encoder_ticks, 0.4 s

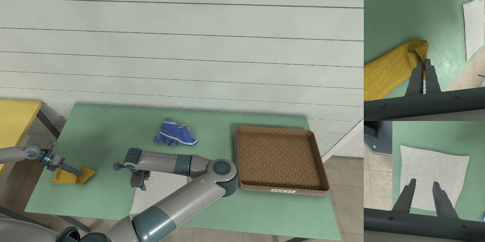R joints 87 55 -104 137 77 -80 -6, 410 -249 181, -1 0 -100, 100 -1 -1, 40. L joints 59 54 -93 108 100 -41 28, 470 145 58, -8 -66 -75, -11 -74 67, 6. Torso joints 812. Base. Camera 44 -484 1228, 58 8 -81, 10 -99 -2
3038,2678,865,3612,2921,1136,1979,40,2714,2667,995,3282,3188,1579,2372,6,812,0,0,2048

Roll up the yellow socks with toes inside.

3037,2678,864,3611,2921,1136,1978,40,2554,2696,1115,3182,3455,1620,2087,0,812,0,0,2048
